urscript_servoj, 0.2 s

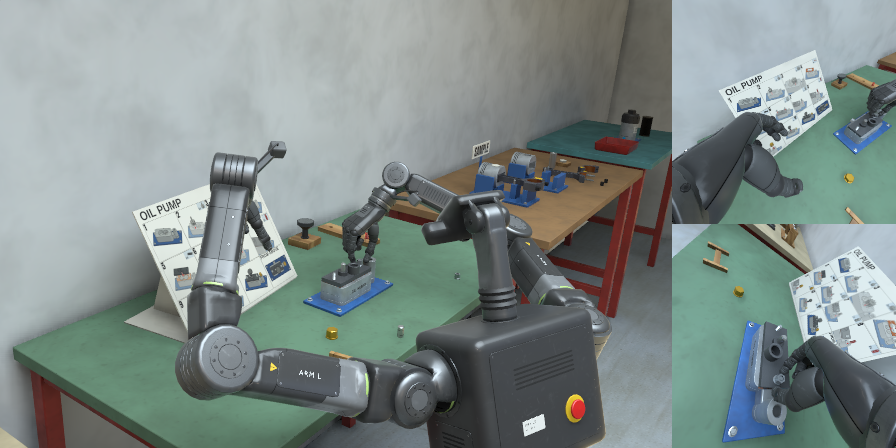R joints 126 19 -81 55 123 -85 -48, 637 -45 83, 0 0 -100, 0 100 0, 11, tips 15 28 125, 15 65 126, 7 43 74, -10 40 66, -21 39 59. L joints 3 109 69 97 115 -89 52, 457 331 260, 8 -50 -87, -99 -17 0, 70, tips 15 -4 125, 24 -89 126, 6 -89 126, -10 -40 66, -22 -39 60. Torso joints 79. Base. Camera -636 844 714, 80 -51 -33, -52 -85 5
servoj([2.1976, 0.3274, -1.4162, 0.9575, 2.1424, -1.4900, -0.8401]) # right
rq_move(226) # right
set_thumb([0.015, 0.028, 0.125]) # right
set_index([0.015, 0.065, 0.126]) # right
set_middle([0.007, 0.043, 0.074]) # right
set_ring([-0.010, 0.040, 0.066]) # right
set_little([-0.021, 0.039, 0.059]) # right
servoj([0.0522, 1.9005, 1.2090, 1.6872, 2.0126, -1.5478, 0.9057]) # left
rq_move(69) # left
set_thumb([0.015, -0.004, 0.125]) # left
set_index([0.024, -0.089, 0.126]) # left
set_middle([0.006, -0.089, 0.126]) # left
set_ring([-0.010, -0.040, 0.066]) # left
set_little([-0.022, -0.039, 0.060]) # left
set_torso([0.079])
set_base([0.000, 0.000, 0.0000])

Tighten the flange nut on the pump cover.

servoj([2.1977, 0.3242, -1.4159, 0.9534, 2.1431, -1.4921, -0.8410]) # right
rq_move(225) # right
set_ring([-0.010, 0.040, 0.065]) # right
set_little([-0.021, 0.039, 0.058]) # right
servoj([0.0514, 1.9005, 1.2085, 1.6865, 2.0125, -1.5472, 0.9047]) # left
rq_move(68) # left
set_ring([-0.010, -0.041, 0.066]) # left
set_little([-0.021, -0.039, 0.059]) # left
